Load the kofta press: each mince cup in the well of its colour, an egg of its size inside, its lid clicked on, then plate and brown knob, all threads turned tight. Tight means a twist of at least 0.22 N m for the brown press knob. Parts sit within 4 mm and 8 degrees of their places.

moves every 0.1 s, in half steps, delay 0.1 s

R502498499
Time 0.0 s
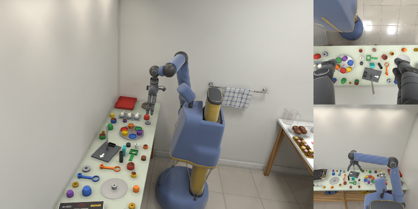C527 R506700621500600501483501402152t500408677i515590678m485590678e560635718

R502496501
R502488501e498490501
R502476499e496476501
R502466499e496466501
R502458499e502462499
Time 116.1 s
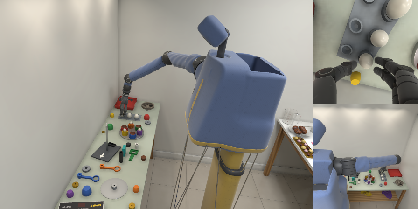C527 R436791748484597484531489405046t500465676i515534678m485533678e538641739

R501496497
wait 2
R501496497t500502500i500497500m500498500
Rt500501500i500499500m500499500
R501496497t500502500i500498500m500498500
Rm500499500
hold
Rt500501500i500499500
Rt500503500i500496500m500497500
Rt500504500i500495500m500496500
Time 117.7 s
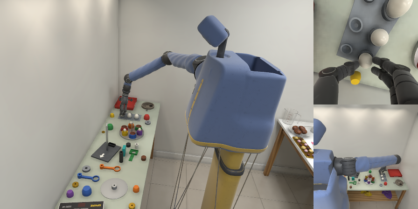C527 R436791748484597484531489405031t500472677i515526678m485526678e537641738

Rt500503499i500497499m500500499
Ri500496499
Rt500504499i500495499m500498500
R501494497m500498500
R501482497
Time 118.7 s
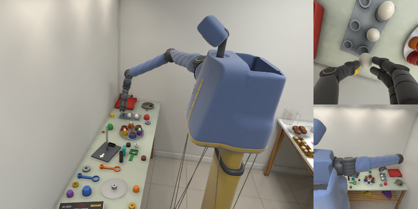C527 R436776746484597484530490405028t500473676i515525678m485523677e543635741

R518432420
R518452408
R520474400e506490503
R523492392
R523496392
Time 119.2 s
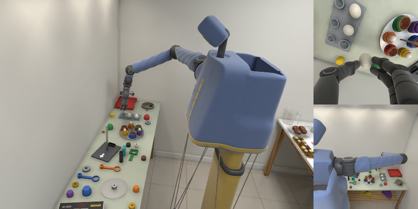C527 R441763722484598485530490405028t500473676i515524678m485523677e552629745

R525500393497502499500
R524502393
R522510399
R518532424
R511550453e472518490
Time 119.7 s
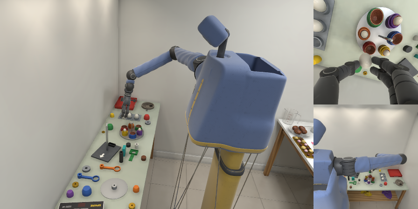C527 R447766694484597484529489405028t500474676i515524678m485523677e551631744

R506544478
R502524495
R504510498t500504499i500496499
R504498498501500502500
hold
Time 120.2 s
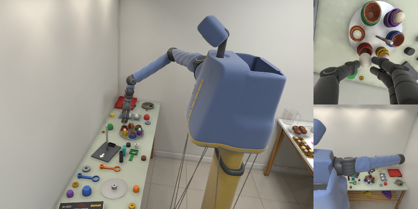C527 R448775690484597484529489405027t500474676i515524678m485523677e547634743

hold
hold
hold
hold
hold
R503512494
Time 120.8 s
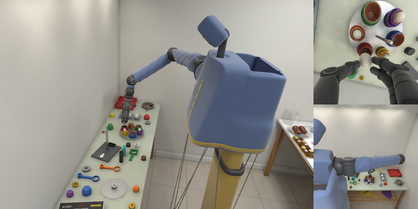C527 R448774690484597484529489405027t500474676i515524678m485523677e547634743

R504528491503500501500
R503538494
R504540498501500502500
R504528498
R504514498
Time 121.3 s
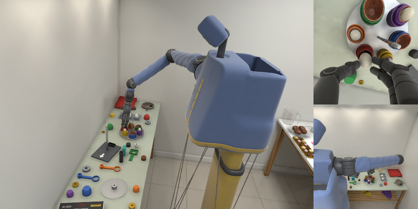C527 R448783689483597485529490405027t500475676i515524678m485523677e544637742

R501504497
R503502496
R504502498
R502500499
R502500499
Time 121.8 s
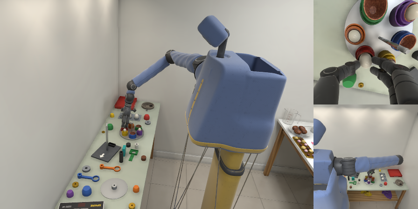C527 R448786689483597485529490405027t500475676i515524678m485523677e544639741

hold
R502500499
hold
hold
R502496499
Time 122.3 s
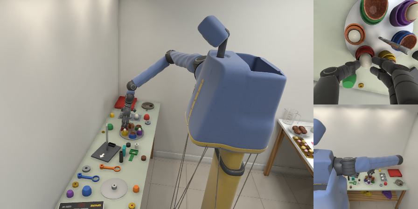C527 R448786689483597485529490405027t500475676i515525678m485523677e543639741

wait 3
Ri500495499m500499500
Rt500501500i500498500
Rt500499500i500501500m500501500
Rt500498500i500502500m500503500
Rt500497500i500503500m500504500
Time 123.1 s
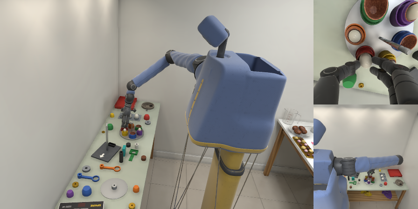C527 R448786689483597485529490405027t500474676i515525679m485522677e544639741

Rt500496500i500504500m500505500
Rt500493500i500507499m500508500
Rt500494500
hold
Rt500498500i500502500
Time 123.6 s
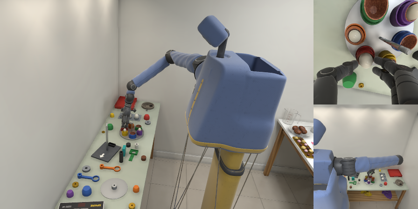C527 R448786689483597485529490405042t500467676i515532678m485531678e544639741

Rm500501500
R501484497
R502464499
R504444516500504500500
R507430537500510500500
